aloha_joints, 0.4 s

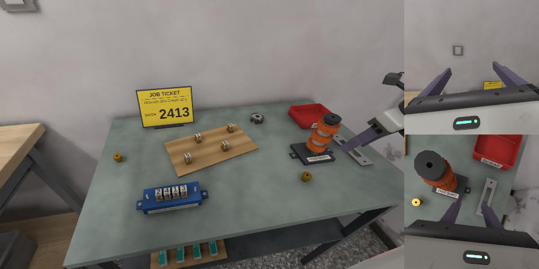R joints 78 108 -79 102 -88 70 -5, 351 -605 71, 31 -5 -95, -2 -100 5, 60. L joints 57 72 -6 133 68 -65 -129, 480 262 462, 94 -32 -7, -30 -93 23, 128. Torso joints 339. Base. Head -20 41. Camera 149 -29 455, 70 -26 -66, -34 -94 0
[1.001, 1.252, -0.100, 2.329, 1.189, -1.136, -2.257, 1.00, 1.365, 1.891, -1.386, 1.789, -1.536, 1.223, -0.083, 0.47, 0.339, 0.000, 0.000, 0.000, -0.348, 0.723]

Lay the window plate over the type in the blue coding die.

[1.011, 1.249, -0.106, 2.327, 1.191, -1.140, -2.259, 1.00, 1.339, 1.789, -1.432, 1.512, -1.475, 1.115, -0.118, 0.47, 0.337, 0.000, 0.000, 0.000, -0.347, 0.723]
